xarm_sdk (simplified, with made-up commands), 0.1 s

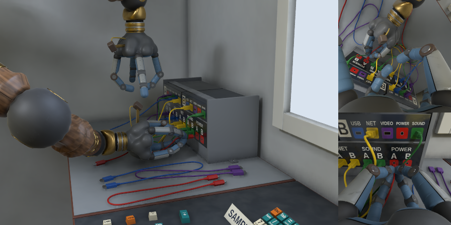R 799 -21 865, 100 4 -6, -2 -71 -70, 1, tips 0 -12 178, 10 0 179, 0 9 178, -10 0 179. L 677 27 1019, 0 0 -100, -100 8 0, 21, tips 0 20 163, 146 0 158, 0 -20 163, -146 0 157. Base. Camera 460 -1056 1209, 27 93 -23, 96 -29 -3
right.set_servo_cartesian([799.3, -21.0, 865.4, -95.2, -45.0, -84.1])
right.set_gripper_position(6)
right.move_thumb(0.0, -11.5, 178.4)
right.move_index(10.1, 0.3, 178.8)
right.move_middle(0.1, 9.4, 178.4)
right.move_ring(-10.4, 0.0, 178.7)
left.set_servo_cartesian([676.7, 26.9, 1019.2, 180.0, 0.2, -94.3])
left.set_gripper_position(91)
left.move_thumb(0.0, 20.4, 162.8)
left.move_index(145.8, 0.1, 157.6)
left.move_middle(0.0, -20.2, 162.6)
left.move_ring(-146.1, 0.2, 157.5)
base.move(0.0, 0.0, 0.0)

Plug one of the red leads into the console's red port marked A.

right.set_servo_cartesian([805.0, -20.9, 865.6, -95.2, -44.9, -83.8])
right.set_gripper_position(0)
right.move_thumb(0.0, -1.9, 172.6)
right.move_index(-5.8, 0.3, 168.9)
right.move_middle(0.1, -5.5, 169.5)
right.move_ring(5.3, -0.1, 168.9)
left.set_servo_cartesian([676.6, 26.9, 1019.4, 180.0, 0.2, -94.3])
left.set_gripper_position(92)
left.move_index(145.3, 0.1, 157.6)
left.move_middle(0.0, -20.3, 162.6)
left.move_ring(-145.4, 0.2, 157.5)
base.move(0.0, -0.1, 0.0)
